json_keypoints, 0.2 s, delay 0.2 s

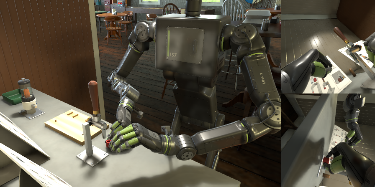R 475 -118 879, 77 -32 -54, 43 90 7, 6, tips 17 33 124, 16 62 125, 7 45 63, -10 43 56, -22 42 51. L 565 -14 970, 65 -69 -32, -23 23 -95, 0, tips 15 -41 124, 21 -51 125, 4 -50 125, -12 -51 122, -28 -53 109. Base. Camera 979 357 1393, -76 -50 -42, -54 84 -2
{"right": {"points": [382.5, -78.9, 944.3, 469.8, -129.7, 878.2, 480.9, -106.1, 880.0], "thumb": [16.8, 32.6, 123.9], "index": [16.1, 62.4, 125.4], "middle": [6.8, 44.8, 63.1], "ring": [-9.8, 42.8, 56.2], "little": [-21.8, 42.0, 50.7]}, "left": {"points": [486.6, 68.6, 1008.6, 562.7, -11.3, 960.3, 567.2, -16.0, 979.2], "thumb": [14.9, -40.9, 123.6], "index": [21.2, -51.1, 125.3], "middle": [4.3, -49.9, 124.7], "ring": [-12.3, -50.8, 121.7], "little": [-28.0, -53.1, 109.0]}, "base": [0.0, 0.0, 0.000]}

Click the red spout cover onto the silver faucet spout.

{"right": {"points": [382.1, -79.1, 932.4, 470.7, -127.2, 866.5, 479.3, -109.1, 867.9], "thumb": [18.5, 50.5, 117.8], "index": [18.1, 43.4, 118.3], "middle": [6.8, 44.9, 63.1], "ring": [-10.0, 43.1, 56.1], "little": [-21.5, 42.0, 50.6]}, "left": {"points": [486.6, 68.7, 1008.7, 562.7, -11.2, 960.4, 567.2, -15.9, 979.3], "thumb": [15.7, -44.0, 122.7], "index": [20.8, -48.1, 124.7], "middle": [4.4, -49.8, 125.1], "ring": [-12.3, -51.1, 121.7], "little": [-27.9, -53.3, 109.0]}}
